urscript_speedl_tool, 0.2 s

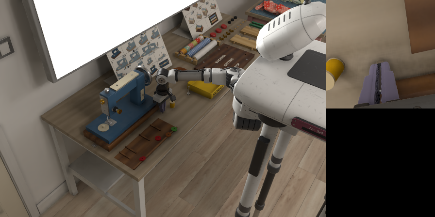R 1 1244 1391, 0 100 0, -60 0 -80, 5. Base. Camera 1266, 0 66 75, 100 0 0

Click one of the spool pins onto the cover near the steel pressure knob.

speedl(in_tool([0.000, 0.000, -0.022, 0.00, 0.00, 0.00]), a=5)
rq_move(255)
set_base([0.000, 0.000, 0.00])
